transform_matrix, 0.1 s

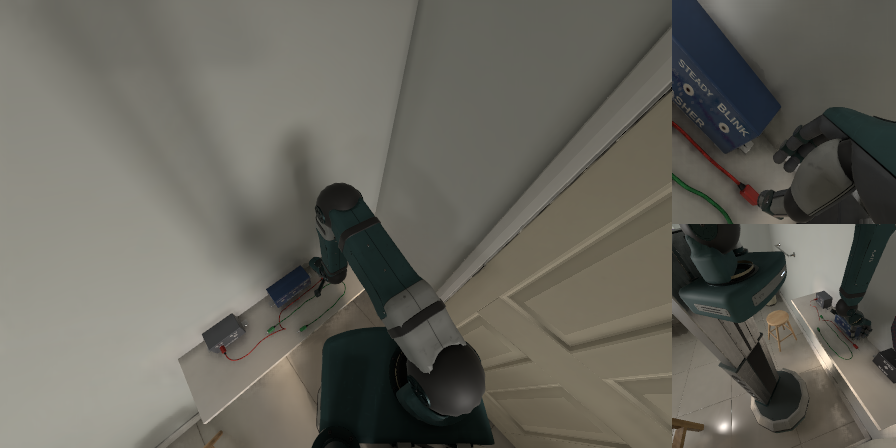R 462 243 73, 10 -11 -99, 75 66 0, 33, tips 15 23 124, 21 70 126, 4 71 125. Base. Camera 14 174 1029, 59 1 -81, 1 -100 0
matrix: -0.654 0.750 0.099 0.462 0.742 0.661 -0.111 0.243 -0.148 0.001 -0.989 0.073; gripper: 0.033; thumb: 0.015 0.023 0.124; index: 0.021 0.070 0.126; middle: 0.004 0.071 0.125
base: 0.000 0.000 0.000

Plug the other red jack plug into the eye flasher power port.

matrix: -0.654 0.749 0.101 0.462 0.741 0.662 -0.113 0.241 -0.151 0.001 -0.988 0.068; gripper: 0.032; thumb: 0.015 0.024 0.124; index: 0.021 0.069 0.125
